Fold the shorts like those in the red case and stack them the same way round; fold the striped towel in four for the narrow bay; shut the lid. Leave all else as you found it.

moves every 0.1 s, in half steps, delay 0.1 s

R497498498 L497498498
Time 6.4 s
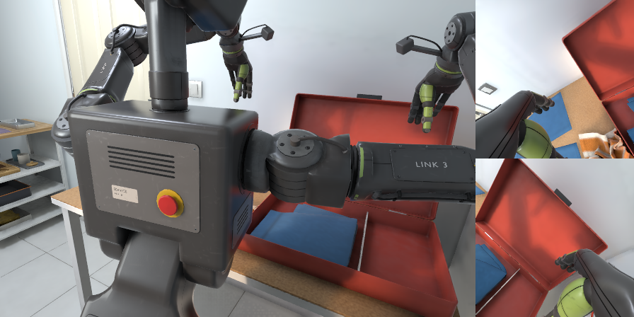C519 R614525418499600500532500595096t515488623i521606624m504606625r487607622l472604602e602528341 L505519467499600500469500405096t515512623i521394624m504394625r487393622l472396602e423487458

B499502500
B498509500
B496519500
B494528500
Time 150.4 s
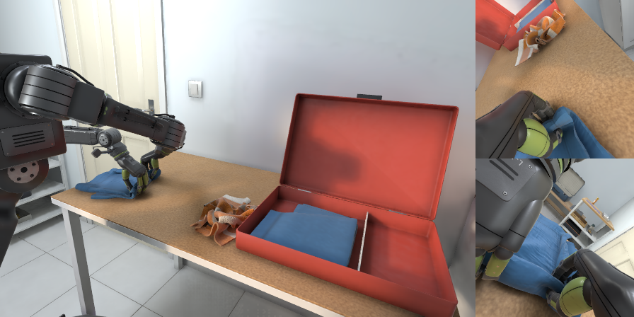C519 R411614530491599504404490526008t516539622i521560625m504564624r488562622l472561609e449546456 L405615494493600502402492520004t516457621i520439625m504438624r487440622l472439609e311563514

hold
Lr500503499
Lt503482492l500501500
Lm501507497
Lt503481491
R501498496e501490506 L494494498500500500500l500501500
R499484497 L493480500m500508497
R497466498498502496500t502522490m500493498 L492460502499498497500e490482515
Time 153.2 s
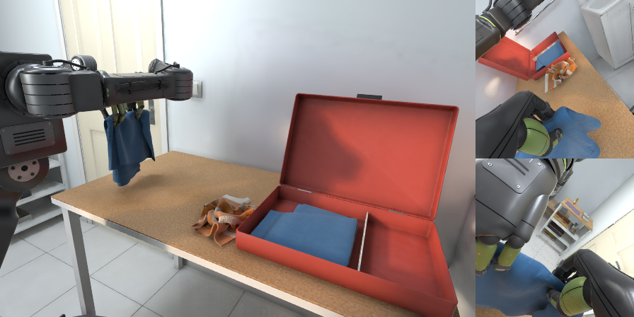C519 R400548534493600502409493541005t516540622i521560625m504561625r487560621l472558609e457509459 L387548500500600500406500535002t515457622i520440625m503440625r487443623l472442610e300531529

R545450489500514500500e519472479 L532452495502512501500
R556460484500512500500t503523490e524478470 L540462490500510500500i500517494
R560468482500510500500 L544468488500510500500
R551478483500508500500l500499500 L541476489500508500500
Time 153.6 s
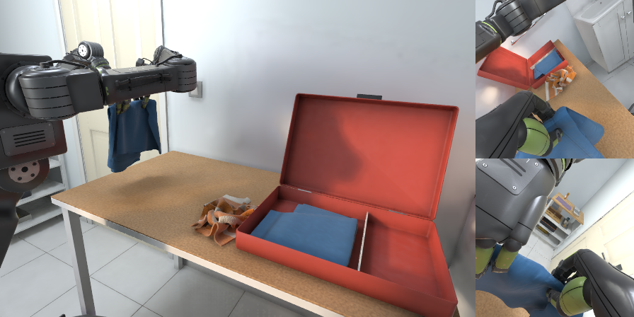C519 R409537533493600503413493550005t516540622i521560625m505561625r487560621l472558609e461503454 L393538500500600500410500543002t516457622i521440625m504440625r487443622l472443610e310525530

R538484486500506500500m500493497 L530484491500506500500t503478490l500501500
R520490491 L516492494
Rm500492497
Lr501503499
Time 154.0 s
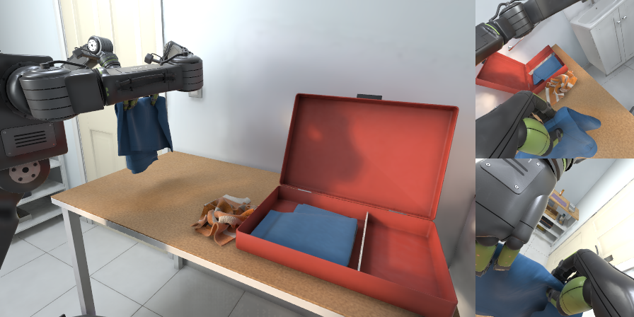C519 R418534530493600503416493553005t516541622i521560625m504561625r487560621l472558609e465502449 L400534498499600500412499548002t516457622i521440626m504440625r487443622l472444610e318523530

Li499517493m500509497
R498498499 Lt502478489
Rt503523489 Lr500503499
Lt502477489i498518493l501501500
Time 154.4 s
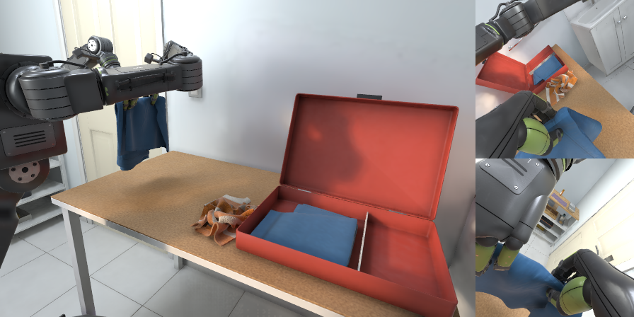C519 R417534531494600503416493553005t516541623i521560625m504561625r487560621l472558609e465502449 L400534498500600500412500547002t516458622i522440626m504440625r488444622l472444610e318523530

hold
Lr500503499
hold
hold
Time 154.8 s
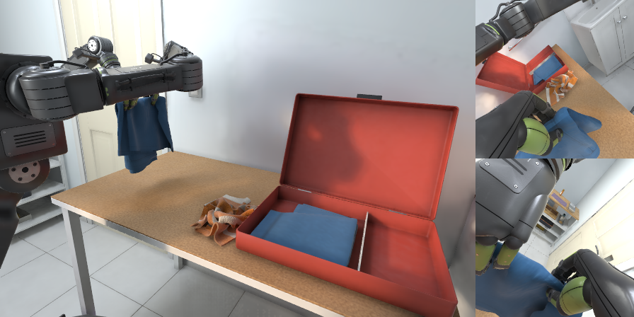C519 R418534531494600503416493553005t516541622i521560625m504561625r487560621l472558609e465502449 L400534498500600500412500547002t516458622i521440626m503441626r487444622l473445610e318523530

hold
hold
hold
hold
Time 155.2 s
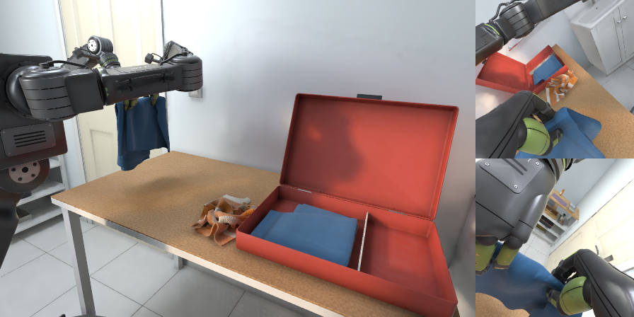C519 R418534531494600503416493553005t516541622i521560625m504561625r487560621l472558609e465502449 L400534498500600500412500547002t516458622i521440626m503441626r487444622l473445610e318523530

hold
hold
hold
hold
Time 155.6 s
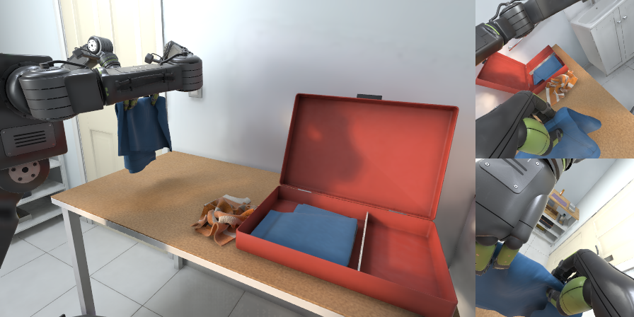C519 R418534531494600503416493553005t516541622i521560625m504561625r487560621l472558609e465502449 L400534498500600500412500547002t516458622i521440626m503441626r487444622l473445610e318523530

hold
hold
hold
hold
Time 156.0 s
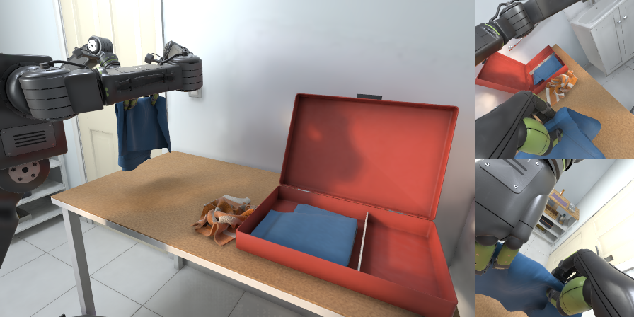C519 R418534531494600503416493553005t516541622i521560625m504561625r487560621l472558609e465502449 L400534498500600500412500547002t516458622i521440626m503441626r487444622l473445610e318523530

hold
hold
hold
hold
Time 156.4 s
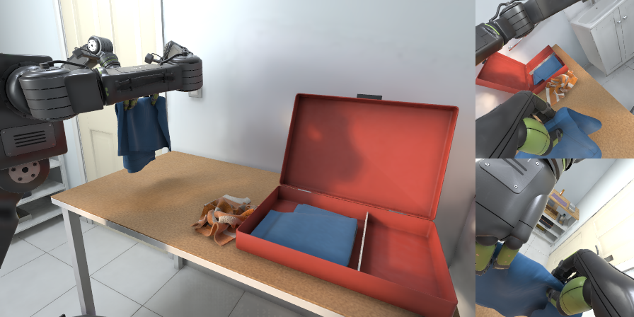C519 R418534531494600503416493553005t516541622i521560625m504561625r487560621l472558609e465502449 L400534498500600500412500547002t516458622i521440626m503441626r487444622l473445610e318523530

hold
hold
hold
hold
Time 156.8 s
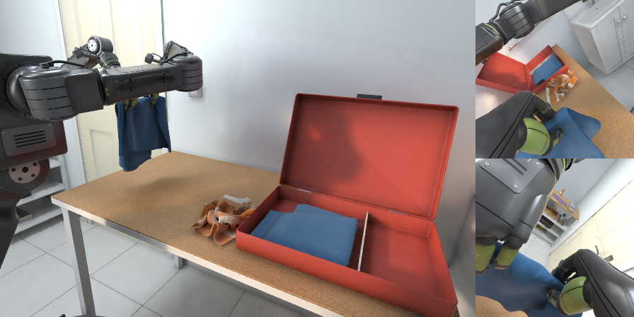C519 R418534531494600503416493553005t516541622i521560625m504561625r487560621l472558609e465502449 L400534498500600500412500547002t516458622i521440626m503441626r487444622l473445610e318523530

hold
hold
hold
hold
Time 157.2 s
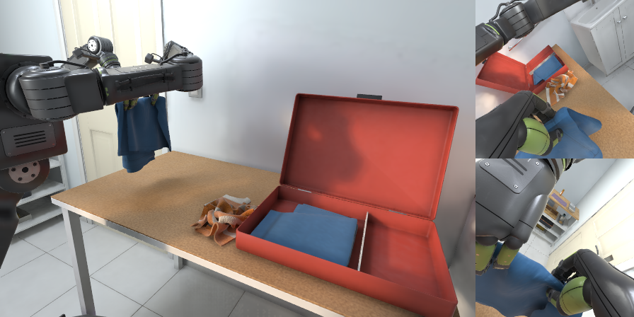C519 R418534531494600503416493553005t516541622i521560625m504561625r487560621l472558609e465502449 L400534498500600500412500547002t516458622i521440626m503441626r487444622l473445610e318523530

hold
hold
hold
hold
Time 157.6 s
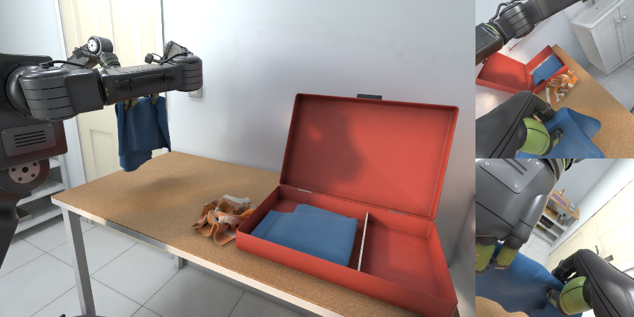C519 R418534531494600503416493553005t516541622i521560625m504561625r487560621l472558609e465502449 L400534498500600500412500547002t516458622i521440626m503441626r487444622l473445610e318523530

hold
hold
hold
hold
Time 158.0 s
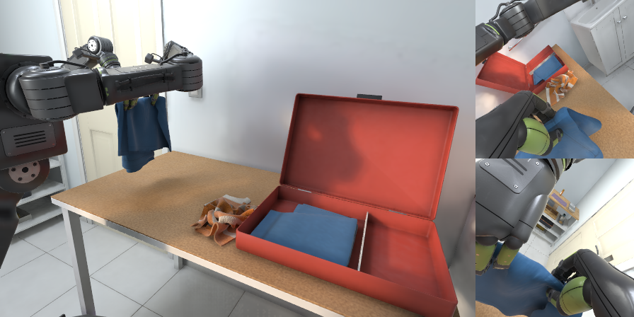C519 R418534531494600503416493553005t516541622i521560625m504561625r487560621l472558609e465502449 L400534498500600500412500547002t516458622i521440626m503441626r487444622l473445610e318523530

hold
hold
hold
hold
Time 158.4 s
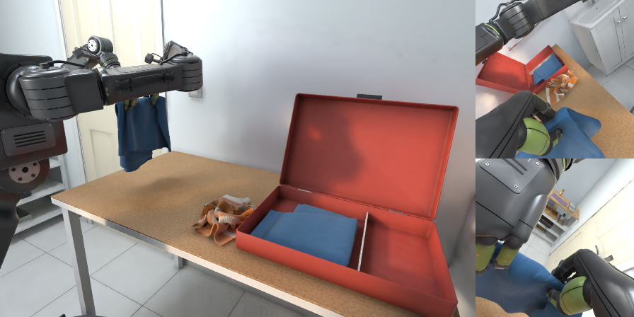C519 R418534531494600503416493553005t516541622i521560625m504561625r487560621l472558609e465502449 L400534498500600500412500547002t516458622i521440626m503441626r487444622l473445610e318523530

R487502498 L488502500
R474508500 L473510501
R458518501 L457518503
R447524501 L448524502
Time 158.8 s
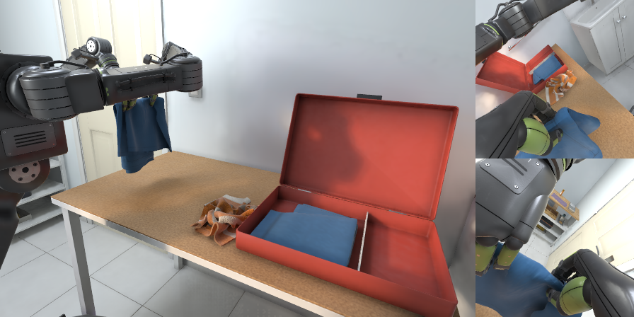C519 R415535531493600503416493553005t516541622i521560625m504561625r487560621l472558609e464502450 L398535499500600500412500547002t516458622i521440626m503441626r487444622l473445610e315524530

R445530500 L447528501e442518498
R449534498 L449534498
R458538492502502501500 L458540492
R469544485e501516503 L471546486
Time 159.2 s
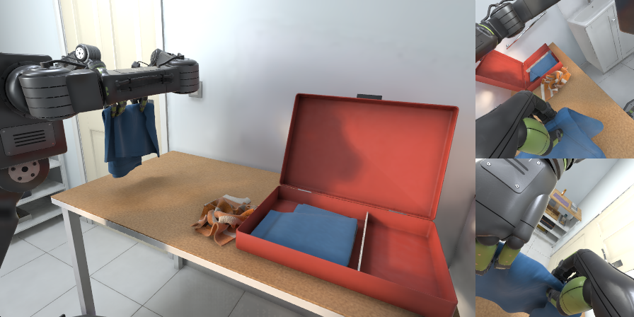C519 R404542532494600503416493553005t516541622i521560625m504561625r487560621l472558609e462504453 L387542499500600500412500547002t516458622i521440626m503441626r487444622l473445610e303528530

R491548477e511518490 L491548477
R510546471e518524483 L509548472
R524546468e522524474 L522546469
R531542468 L530544469
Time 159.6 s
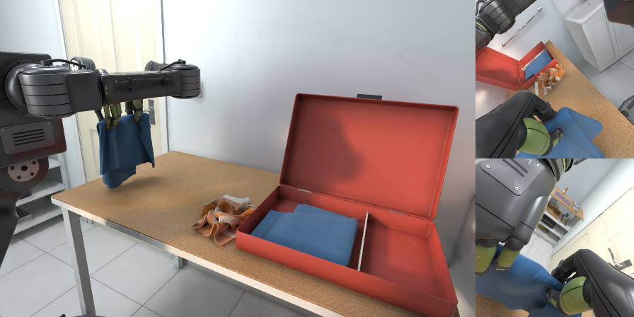C519 R401553528494600503416493554005t516541622i521560625m504561625r487560621l472558609e464508451 L384553495500600500412500547002t516458622i521440626m503441626r487444622l473445610e298534528

R532542469 L531544468
R530536472 L531538470
R529544474 L530544472
R531544475 L531544475
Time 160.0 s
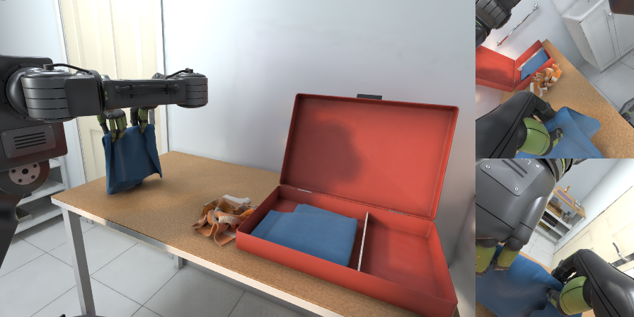C519 R408563521493600504416492554005t516541622i521560625m504561625r487560621l472558609e469514444 L391563489500600500412500548002t516458622i521440626m503441626r487444622l473445610e305541527

R533542476 L533544476
R533542476 L534542477
R535540475e513518473 L535540475
R537540476 L535538475
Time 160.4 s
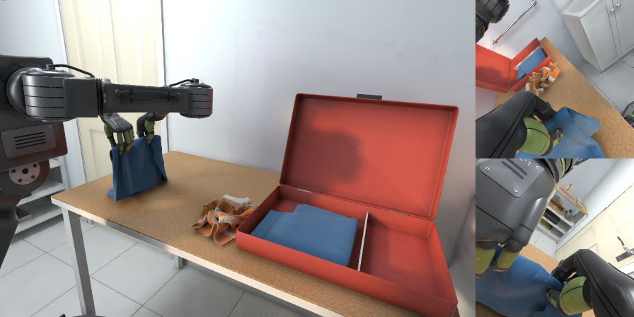C519 R415573517494600504416493554005t516541622i521560625m504561625r487560621l472558609e473520438 L398573484500600500412500548002t516458622i521440626m503441626r487444622l473445610e311547524

R537538476 L537540476
R537538476 L537538476
R539534477 L538536475
R541534477 L540536476
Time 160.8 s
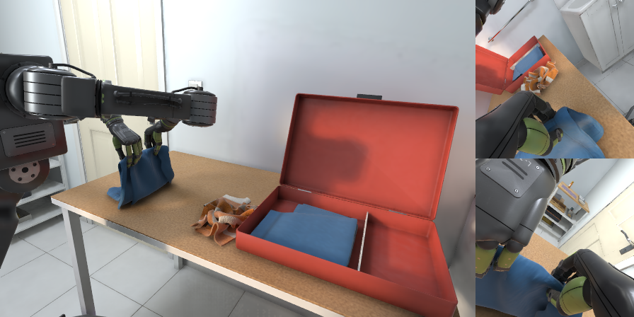C519 R424582511494600504416493554005t516541622i521560625m504561625r487560621l472558609e476524431 L407582479500600500412500548002t516458622i521440626m503441626r487444622l473445610e319551521

R541534477 L540536476
R540536476 L539534477
R539536477e505510477 L539534477499500497500
R539534477 L538534475498500496500
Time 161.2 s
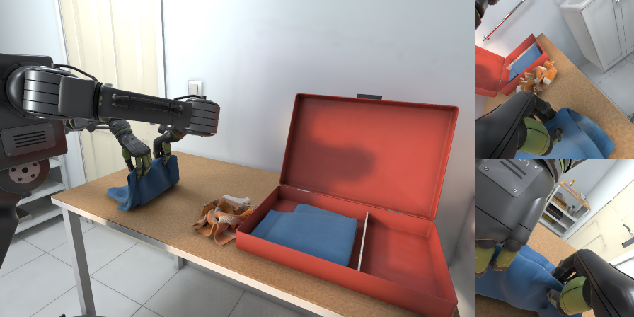C519 R433590506494600504416493554005t516541622i521560625m504561625r487560621l472558609e478528424 L416590474500600500412500548002t516458622i521440626m503441626r487444622l473445610e327556516

R540534476 L538534475499500494500
R540534476 L540534476
R542530475 L541532474498500496500
R542528475 L541528474498500496500
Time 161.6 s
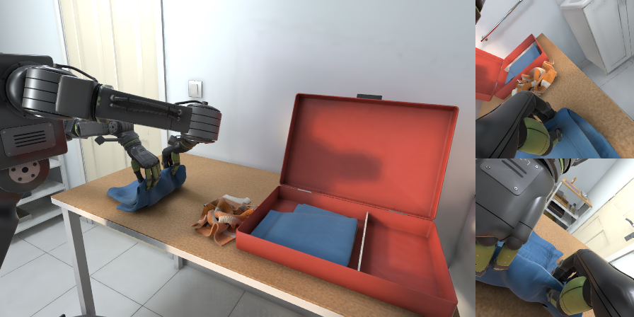C519 R443598501494600504416493554005t516541622i521560625m504561625r487560621l472558609e479531419 L425598469502600499412502548002t516458622i521440626m503441626r487444622l473445610e334560511

R544528474 L542528472499500494500
R542526475 L542526475499500494500
R535520480 L535518480
R524512485 L523512484499500497500m501509496e524492489
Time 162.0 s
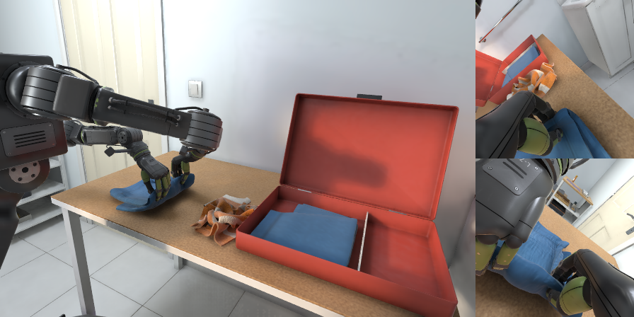C519 R452605496494600503416493554005t516541623i521560625m504561625r487560621l472558609e479534414 L435605464505600497412505548002t516458622i521440626m503441626r487444622l473445610e342562504

R510504492 L511504490e514490500
Le506494502
R497498501
hold
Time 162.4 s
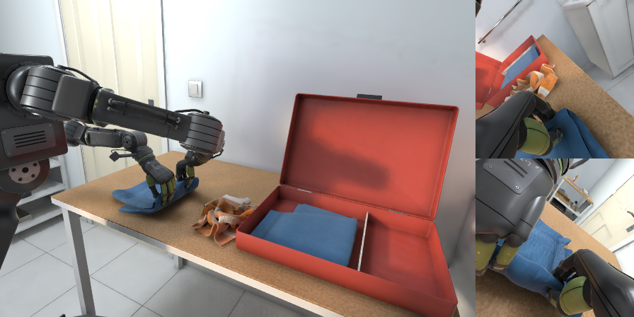C519 R456607494494600503416493554005t516540623i521560625m504561625r487560621l472558609e479535413 L439607462506600497412506548002t516458622i521440626m504441626r487444622l473445610e345561503

hold
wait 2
R496496499
hold
hold
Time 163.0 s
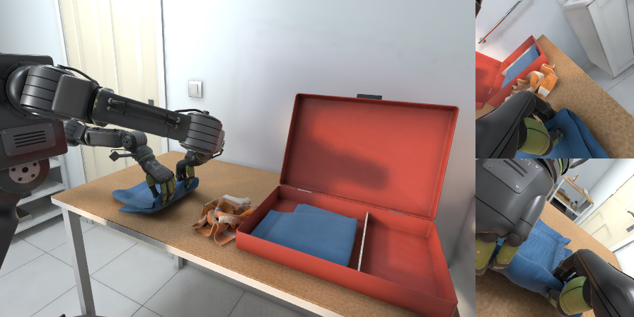C519 R456607494494600503416493554005t516540623i521560625m504561625r487560621l472558609e479535413 L439607462506600497412506548002t516458622i521440626m504441626r487444622l473445610e345561503

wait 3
Rt502517493i499487496m500494498
Rt501513496i499489497m500496499r500498500
Rt501510497i499491497r500499500
R501496503t501508497i499492497l501499500
R501496506t501507498i500493498r500498499
R502496511t500506498m500497499
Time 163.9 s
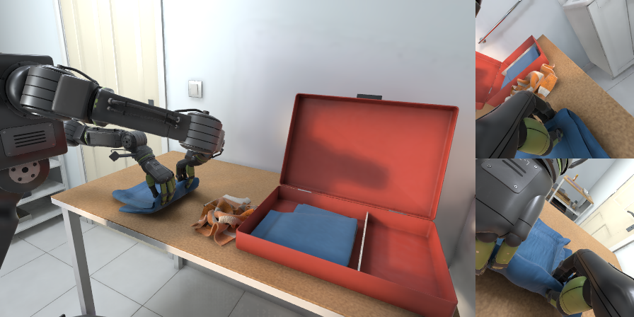C519 R456607494494600503416493554006t516539623i521559625m504561625r487560622l472557610e479535413 L439607462506600497412506548002t516458622i521440626m504441626r487444622l473445610e345561503

R506498516t500506498i500494498l500499500
R510496518t499506498r500499500 L497498498
R509496520i499495499e496498521 Lr501503499
R509496523t498506498e495496526
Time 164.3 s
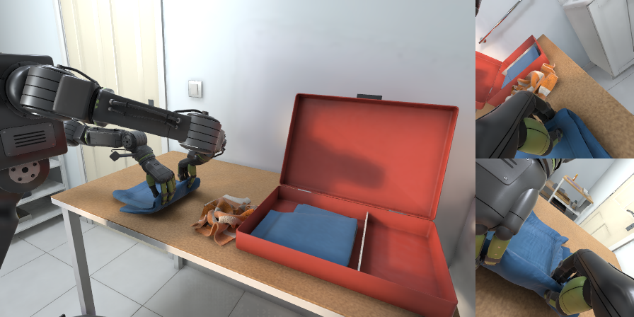C519 R457607497494600503416493554007t518537624i521558625m504560625r487559621l473556610e478535416 L439607462506600497412506548002t516458622i521440626m504441626r487444623l473445610e345561503

R510496521i500496499m500499500
R510496521t498505499
R510494521
R509494520 L497498493498500499500
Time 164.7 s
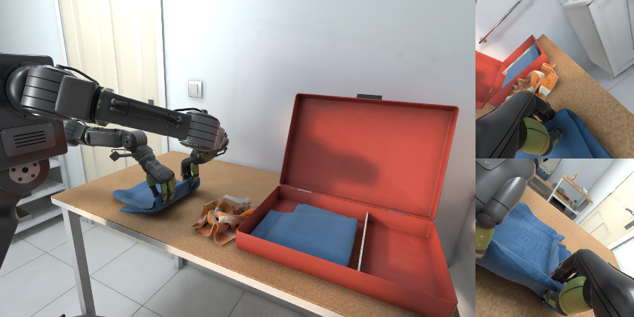C519 R460607501494600503416493554008t519537624i521558626m504561625r487559622l473556610e477535420 L439607462506600497412506548002t515458622i521440626m504441626r487444623l472445610e345561503

R506494516t497506498m500498499
R505494510l500499500
L494498494
hold
